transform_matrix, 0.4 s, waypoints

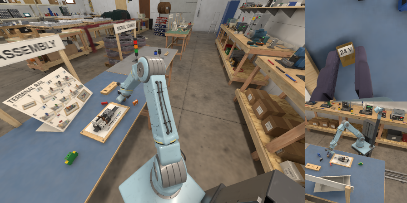R 679 -99 913, 61 -6 -79, 24 -94 25, 23. Base. Camera 5 133 1465, 58 -46 -67, -62 -78 0
matrix: 0.755 0.245 0.608 0.679 0.348 -0.936 -0.055 -0.099 0.556 0.253 -0.792 0.913; gripper: 0.023
base: 0.000 0.000 0.000

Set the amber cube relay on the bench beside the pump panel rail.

gripper: 0.036
